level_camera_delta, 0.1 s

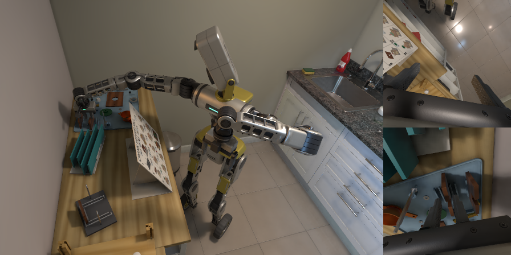R -537 955 1138, -4 95 30, -99 0 -14, 24. L 157 702 628, 0 100 0, 79 0 -61, 110. Base. Camera 1047, 5 66 75, 100 -8 0

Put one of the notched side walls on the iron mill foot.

R500518500 L500500500
